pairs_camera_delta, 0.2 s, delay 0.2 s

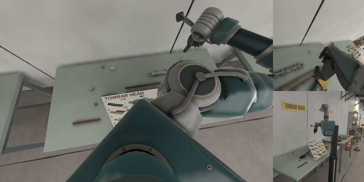R 283 -240 545, -3 34 94, 63 -72 28, 18, tips 17 24 107, 17 69 108, 6 44 74, -10 40 66, -22 39 60. Base. Head -49 69. Camera 732, 0 -36 -93

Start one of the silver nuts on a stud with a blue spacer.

position x=+1 y=+0 z=+0 rotation rx=+0.1 ry=-0.1 rz=+0.0 grip=+1 index index_x=+0 index_y=+0 index_z=+0 middle middle_x=+0 middle_y=+0 middle_z=+0 ring ring_x=+0 ring_y=+0 ring_z=+0 little little_x=+0 little_y=+0 little_z=+0 | base forward=+10 left=+14 turn_left=+3.1
